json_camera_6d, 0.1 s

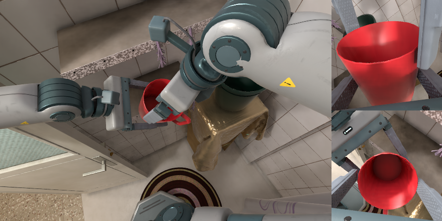R -6 -28 399, -34 21 92, 56 -74 37, 122. L -18 -13 475, 73 3 68, 13 98 -18, 104. Camera 824, -10 -50 -86
{"right": {"position": [-0.006, -0.028, 0.399], "rotation": [-0.757, -0.639, -0.138, 0.557, -0.741, 0.375], "gripper": 0.122}, "left": {"position": [-0.018, -0.013, 0.475], "rotation": [0.668, -0.214, -0.713, 0.126, 0.976, -0.176], "gripper": 0.104}}

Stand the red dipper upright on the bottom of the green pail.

{"right": {"position": [-0.006, -0.027, 0.401], "rotation": [-0.754, -0.643, -0.137, 0.562, -0.738, 0.373], "gripper": 0.120}, "left": {"position": [-0.018, -0.013, 0.475], "rotation": [0.667, -0.215, -0.713, 0.125, 0.976, -0.176], "gripper": 0.101}}
